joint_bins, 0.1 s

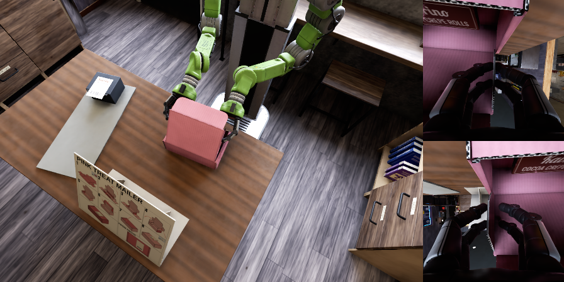R joints -18 -31 33 104 -9 -49 -54, 552 -107 132, 91 4 -41, -4 100 1, 18, tips 18 -17 147, 18 17 147, -18 17 147, -18 -17 146. L joints -28 -37 44 96 -26 -59 -26, 539 102 135, 91 10 -41, -13 99 -4, 0, tips 18 7 146, 18 -6 146, -18 -6 146, -18 7 146. Torso joints 693. Base. Camera 913 230 880, -42 -19 -89, -47 88 3

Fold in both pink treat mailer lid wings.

128 127 128 129 128 127 128 37 128 128 128 128 128 128 128 128 128 128 128 128 128 128 128 128 128 128 128 0 128 128 128 128 128 128 128 128 128 128 128 128 128 128 128 128
